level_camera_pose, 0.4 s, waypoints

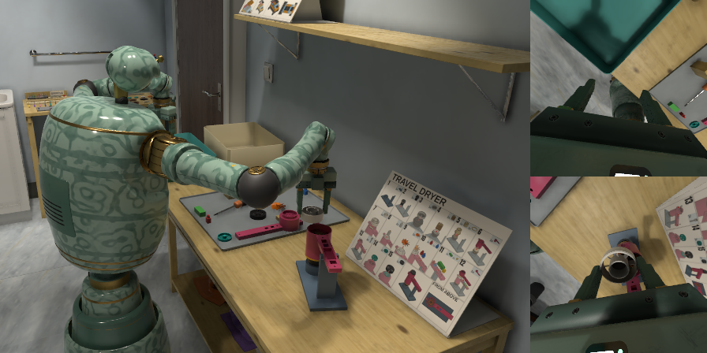R 152 595 1227, 0 100 0, 100 0 10, 62. L -384 582 1827, 0 100 0, 84 0 -54, 80. Base. Camera 792, 1 38 93, 100 -3 0
R538649557500600500600500510062 L404645707500600500584500446080 B500500500

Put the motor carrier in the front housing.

R543651551500600499599500511056 L404646707500600500584500446080
